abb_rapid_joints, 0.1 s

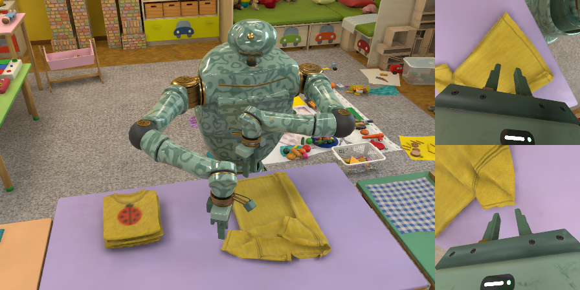R joints 109 38 -97 86 123 -101 15, 603 -220 816, -1 1 -100, 89 -45 -1, 32. L joints 103 1 -88 110 124 -114 2, 370 -66 838, 0 -1 -100, -57 82 -1, 30. Torso joints 169. Base. Camera 1423 -425 1683, -81 19 -55, 23 97 -1
T_ROB_R: MoveAbsJ [108.6,38.4,-96.8,85.8,123.5,-101.2,15.1], vmax, fine, tool0;
T_ROB_R: g_MoveTo 32.4;
T_ROB_L: MoveAbsJ [103.4,0.8,-87.7,110.3,124.4,-113.8,1.8], vmax, fine, tool0;
T_ROB_L: g_MoveTo 29.7;
Set_torso [168.9];
Set_base [0.0,0.0,0.0];

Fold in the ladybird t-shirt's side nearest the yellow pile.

T_ROB_R: MoveAbsJ [108.1,37.4,-97.0,84.2,123.1,-100.6,16.2], vmax, fine, tool0;
T_ROB_L: MoveAbsJ [101.1,-3.7,-87.6,107.7,123.2,-115.3,-5.1], vmax, fine, tool0;
